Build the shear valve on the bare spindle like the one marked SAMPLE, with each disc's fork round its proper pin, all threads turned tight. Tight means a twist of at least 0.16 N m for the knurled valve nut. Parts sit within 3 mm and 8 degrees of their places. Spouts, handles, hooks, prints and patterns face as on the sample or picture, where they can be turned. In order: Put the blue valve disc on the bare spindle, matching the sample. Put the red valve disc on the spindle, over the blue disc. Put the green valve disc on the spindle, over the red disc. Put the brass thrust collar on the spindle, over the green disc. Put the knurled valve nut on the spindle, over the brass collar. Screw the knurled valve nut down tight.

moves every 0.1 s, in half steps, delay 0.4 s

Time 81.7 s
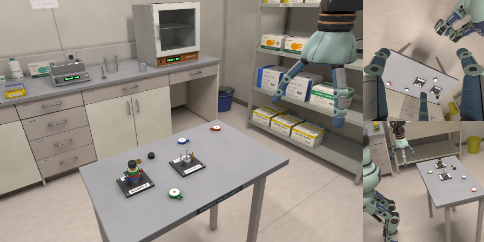C527 R572554371500600501414500450142t500418647i571541647m429541647e556442301

hold
B502498500
B505494500
B511487500
B516481500
B521476500
B525472500
B528468500
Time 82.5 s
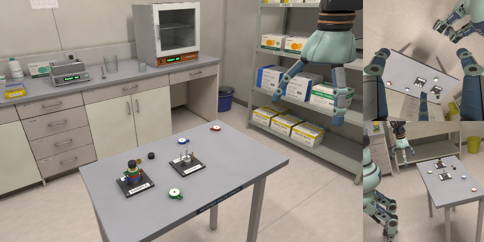C527 R573554373500600501414501450142t500418647i571541647m429541647e558442304

B529466500
B529466500
B529466500
B528468500
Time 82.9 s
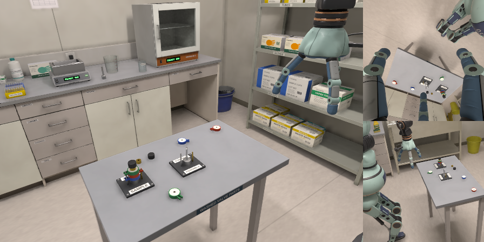C527 R578554389500600501414501450142t500418647i571541647m429541647e563442319

B526471500
B523474500
B518478500
B513484500
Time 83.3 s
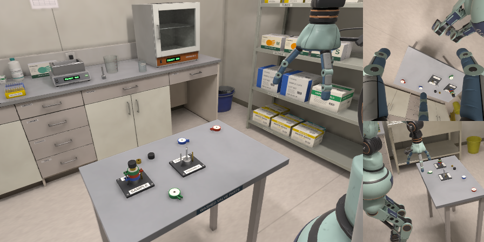C527 R584555408500600501414500450142t500418647i571541647m429541647e569442338

B508491500
hold
hold
hold
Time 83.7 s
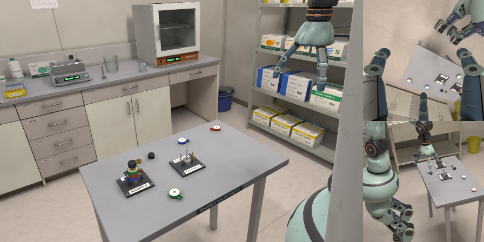C527 R588555419500600501414500450142t500418647i571541647m429541647e573442348

hold
hold
hold
hold
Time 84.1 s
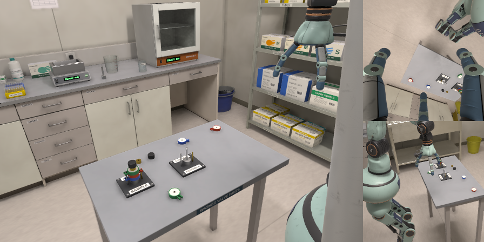C527 R589554420500600501414500450142t500418647i571541647m429541647e573442351

R498500499t500501500i499500500m501500500
R490506506t500512500i490494500m510494500
R478514510498500499500
R460524518t500511500i491495500m509495500
R443532523t500507499i491495499m509495499
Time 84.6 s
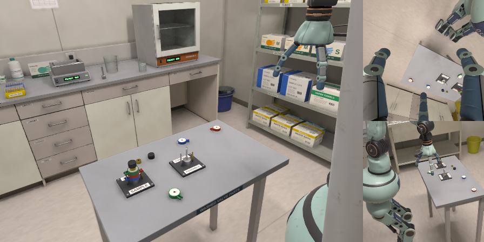C527 R589554421500600501414500450142t500418647i571541647m429541647e573442351

R431542530t500506500i491495500m509495500
R422546534t500505500i491495500m509495500
R417550535t500506500i490494500m510494500
R417550537t500507500i490494500m510494500
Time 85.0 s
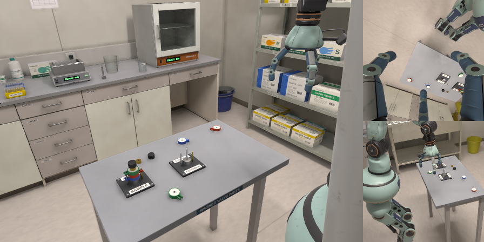C527 R582558424500600500414500450123t500431647i560535647m440535647e573443354

R419548535t500508500i490494500m510494500
R419548535502502501500t500508500i490494500m510494500
R417550535t500508500i490494500m510494500
R417550537t500508500i490494500m510494500
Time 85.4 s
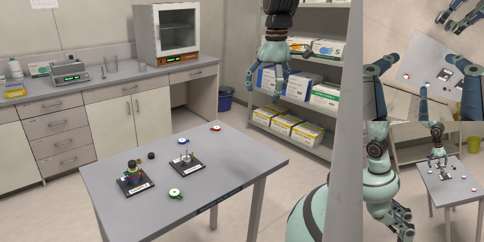C527 R563570432501600499414500450097t500440647i547527647m453527647e568449369

R417550537t500508500i495497500m505497500
R419548535t500511500i495497500m505497500
R417550535501502502500t500512500
R417550537t500503500i494497499m506497499
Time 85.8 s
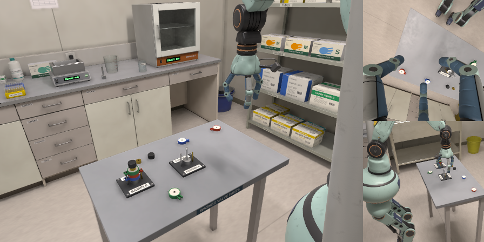C527 R544581440501600500413501451073t500449647i536521647m464521647e560457381

R419548537t500513496i481489493m519489493
R419550535t500505499i494497498m506497498
R420554533t500515496i487492495m513492495
R422558534t500498502i510506503m490506503
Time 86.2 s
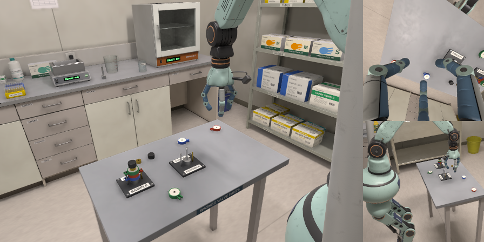C527 R526592448500600500413500451058t500461647i531518647m469518647e550469391

R431560532t500496502
R440562527502502501500
R455562520
R468560516
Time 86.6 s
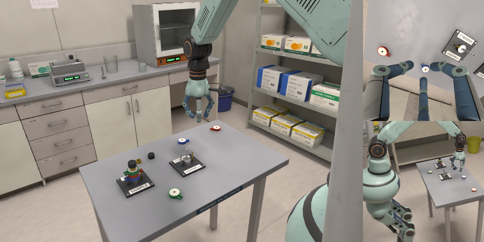C527 R508604455500600500413500451033t500472644i519511643m481511643e539484398

R483548508
R493534502
R499516502
hold
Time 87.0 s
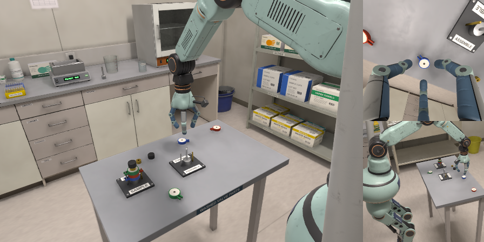C527 R498617460501600500412501452054t500465647i530517646m470517646e532499403

hold
hold
hold
R498508501
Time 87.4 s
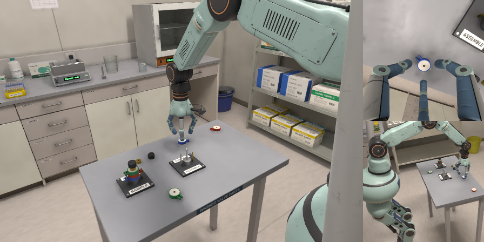C527 R497622460500600500412500452054t500465647i530517646m470517646e532503404

R496516505
R499518504
R499518504
R499518502
R500518500
R500516500
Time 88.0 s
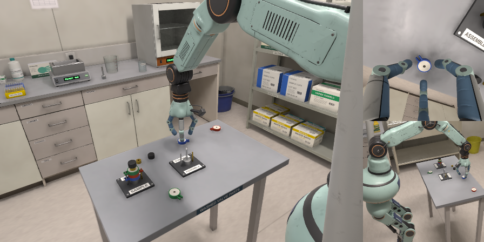C527 R496624461500600500412500452054t500465647i530517646m470517646e531505405

R500516500
hold
hold
R500504500498500499500t500506500i496498501m504498501
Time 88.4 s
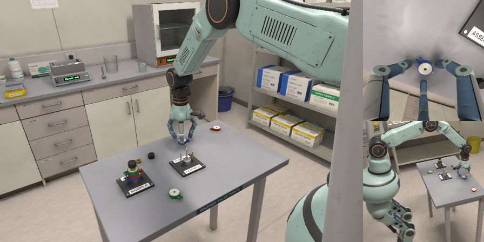C527 R496628461500600500412500452054t500465647i530517646m470517646e531508406

R500502500t500512500i491495501m509495501
Rt500512500i490494501m509494501
Rt500506500i495497500m509495500
Rt500503500i495497500m505497500
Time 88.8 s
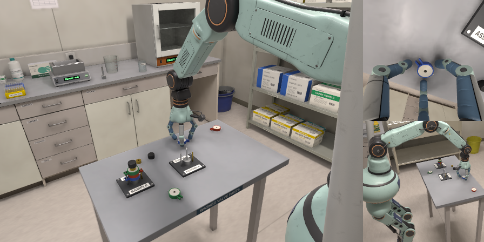C527 R496629461500600500412500452054t500465647i530517646m470517646e531509406

R501504498500500500500t500504499i495497498m503498499
Rt500509497i488493495m509495496
R500504500t500513494i483490491m515492492
Rt500513494i483489491m515492492
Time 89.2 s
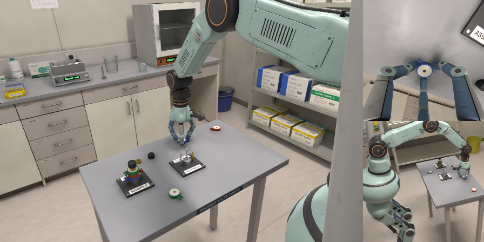C527 R496629461500600500412500452035t500475647i523514647m478513647e531509406

R499500502
R499488502t500511495
R501474498500504500500m514494494
R501458488500518500500
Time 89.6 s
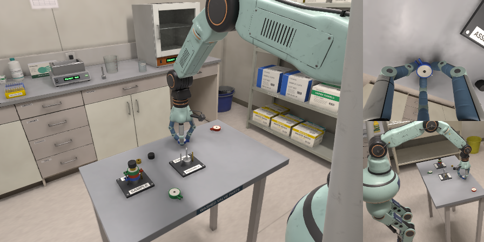C527 R496629461500600500412500452031t500478646i521513646m480511646e531509406

R503448476500536500500
R505450468500560500500
R504460464501576498500
R505464462501582498500
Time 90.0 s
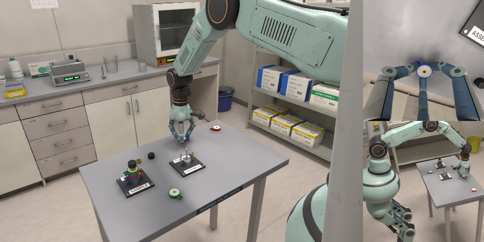C527 R496625461500600500411500455030t500478646i521513646m480510645e531504405

R505468460500584500500
R505470460498584499500
R505472460498582499500
R504472457500584500500m515495494
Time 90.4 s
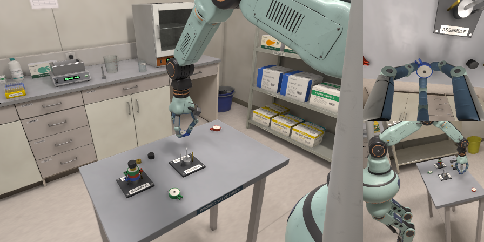C527 R497615453500600500400500501030t500478646i521513646m480510645e532492400

R504472455500584500500
R506472456498584499500
R506474458499584498500
R506476458501584498500
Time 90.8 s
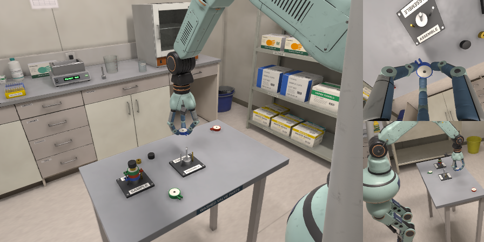C527 R498609444500600500420500560030t500478646i521513646m480510645e534483394

R504476455500584500500
R505480452500584500500
R505488452500582500500
R506508456498572499500
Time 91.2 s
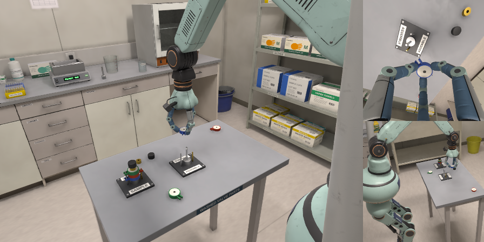C527 R499603435500600500471500596030t500479646i521513646m480511646e535475388

R504526464498558499500
R502534478498534499500
R502528492
R501516498500502500500
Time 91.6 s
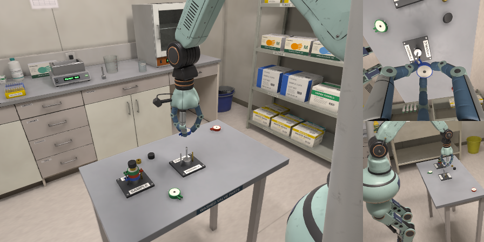C527 R500600425500600500532500595030t500479646i521513646m480511646e536469383

hold
R500500500
hold
hold
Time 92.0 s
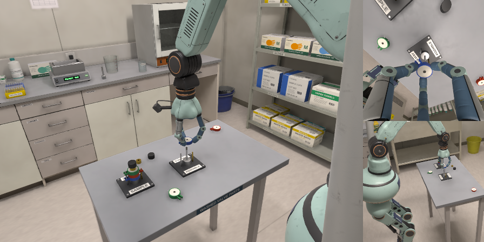C527 R501606420500600499551501586030t500479646i521513646m480511646e534472384

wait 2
R497504503502494501500
R493508504502490501500m515496494
R495512503
R498514501
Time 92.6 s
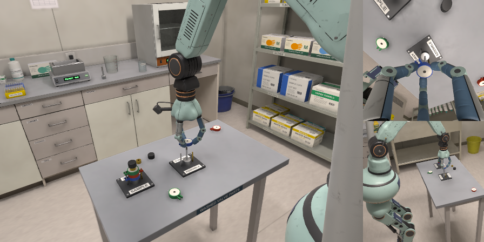C527 R501606420500600499552501586030t500479646i521513646m480511646e534472384

R500514500
R501514498
R501514498
R500514500
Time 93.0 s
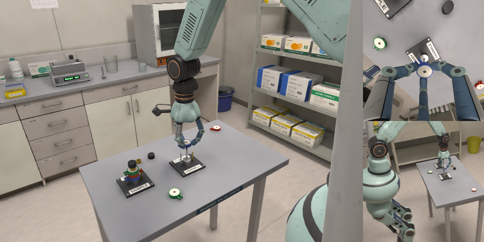C527 R500609421500600500548500588030t500479646i522513646m480511646e533474385

R499512502
R500510500
R500506500
hold
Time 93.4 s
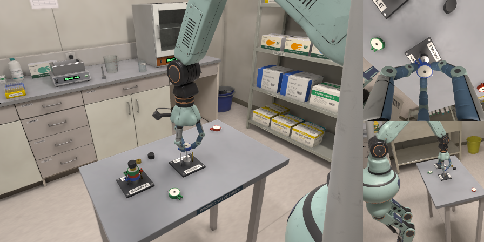C527 R500612421500600500548500588030t500479646i522513646m480511646e532476387

hold
hold
R500510500
R500520500
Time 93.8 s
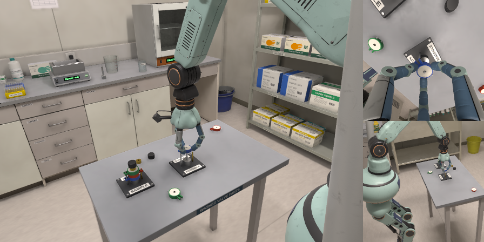C527 R500613421500600500548500588030t500479646i522513646m480511646e531477387

R499528502
R500530500
R500528500
R500520500
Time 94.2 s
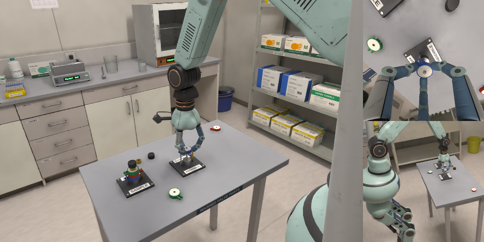C527 R500616421500600500548500588030t500479646i522513646m480511646e530478388

R500516500
R500510500
R500506500
hold
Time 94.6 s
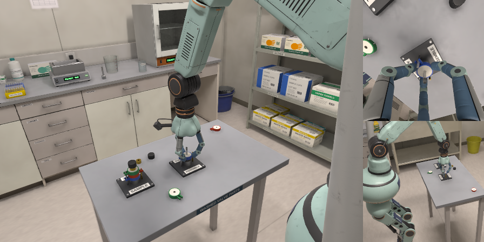C527 R500621421500600500548500588030t500479646i522513646m480511646e528483390

hold
Rt500505498i491495496m507497497
R500500500t500499500i499500500m501500500
Rt500498500i502501500m498501500
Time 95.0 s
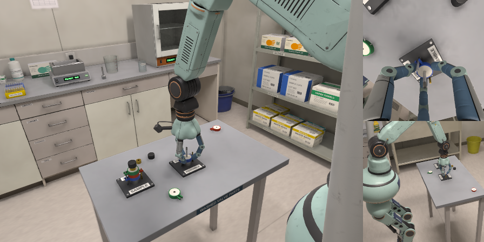C527 R500623421500600500548500588030t500479646i522513646m480511646e528484391

R500498500t500496500i503502500m497502500
R499486502t500489500i509505500m491506500
R499470502t500486500i509504500m489507500
R500448500t500491501i506502500m492505501
R503430505i502500500m497502501
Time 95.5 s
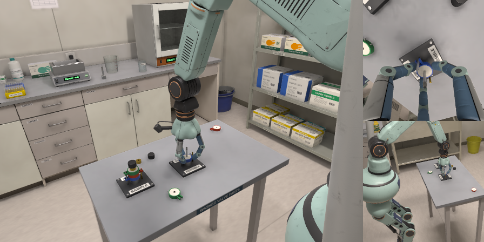C527 R500623421500600500548500588035t500476646i524515646m478512646e528483391

R512430522500502500500
R525442544498506499500
R537468569498510499500
R544494585500514500500
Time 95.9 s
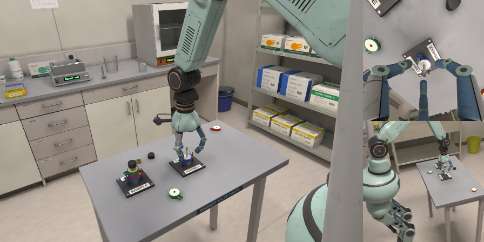C527 R500612421500600500548500588056t500464647i531518647m469518646e532476387

R549512593501514498500
R549520593501514498500
R547522590500514500500
R549524591502516501500
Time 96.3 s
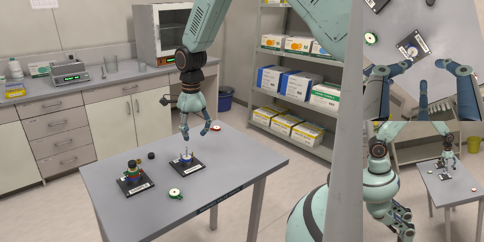C527 R507604432499600500553501585055t500465647i531518647m470518647e537473388

R550524593502516499500
R549524591502514499500
R548526588502514501500
R548528588502514501500
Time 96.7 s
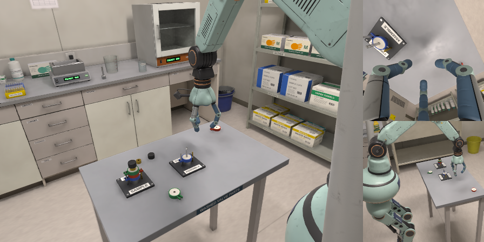C527 R519609455500600499563501578055t500465647i531518647m470518647e544484401

R543534577500510500500
R533538559500506500500
R519534536
R508528515
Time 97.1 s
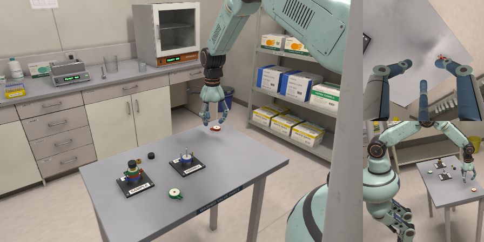C527 R528613473500600500570500571055t500465647i531518647m470518647e548493408

R501516504
hold
R498500499
hold
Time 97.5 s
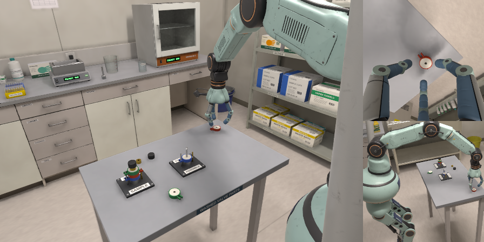C527 R535622484500600499573501568055t500465647i531518647m470518647e553509416

hold
hold
R500512500500502500500
R501522498
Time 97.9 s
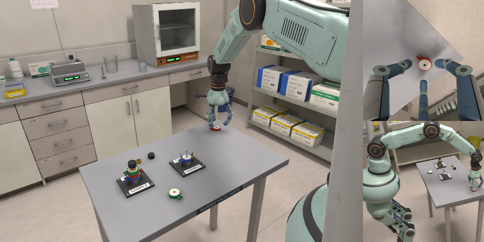C527 R534622484500600500573500568055t500465647i531518647m470518647e552509416

R501526498500502500500
R500522500
R499518502
R500518500
R500512500
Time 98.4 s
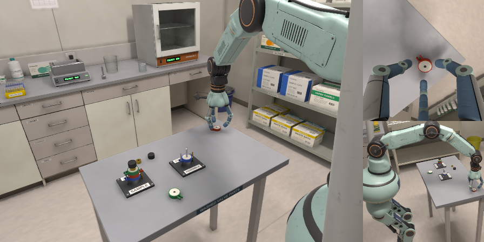C527 R534625484500600499574500568055t500465647i531518647m470518647e552512417

hold
R501506498500500500500
hold
hold
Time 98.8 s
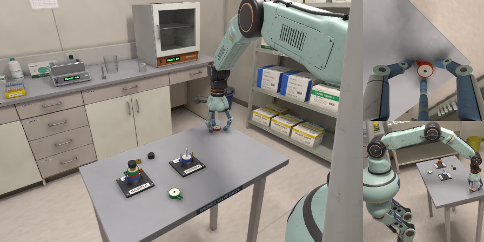C527 R534629484500600500574500567055t500465647i531517646m469518647e552514417

R501504498t500506500i495498501m505497500
R500502500t500512500i490495500m510494500
Rt500512500i490494500m511494500
Rt500506500i491495500m505497500
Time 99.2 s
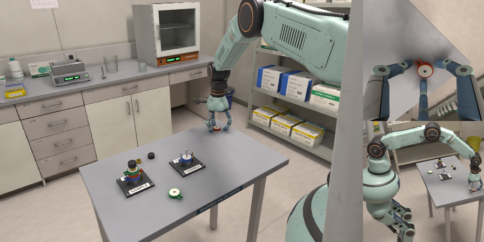C527 R534629484500600500574500567055t500465647i531517646m469518647e552514417

Rt500503500i496497500m504498500
Rt500503498i496498498m504498498
Rt500509496i490494495m511494495
Rt500513494i484491492m516491492
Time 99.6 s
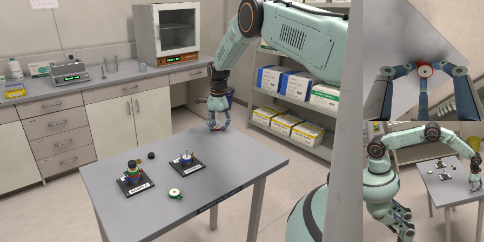C527 R534629484500600500574500567035t500476647i523514647m478513647e552514417

Rt500512495i484491492m516491492
R501498498i484491493m516492493
R501486498m516493493
R499470498500498500500
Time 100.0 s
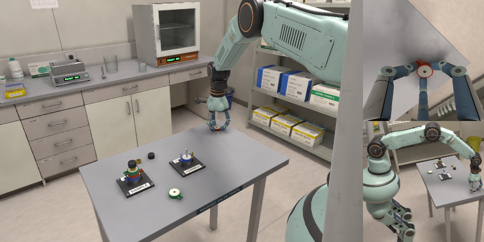C527 R534629484500600500574500567031t500479645i522512646m479511646e552514417

R490456483500482500500
R481448465500462500500
R475456456500438500500
R472470453498420499500
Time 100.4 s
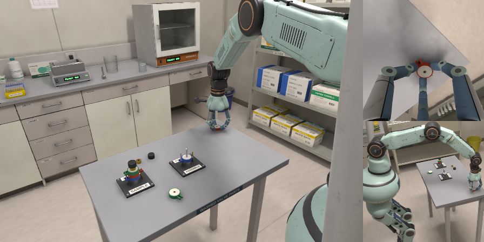C527 R534626484500600500574500568030t500479645i522512646m480510646e552511416

R470478450498412499500
R472482451498412499500
R473484449498410501500
R472484451499410502500
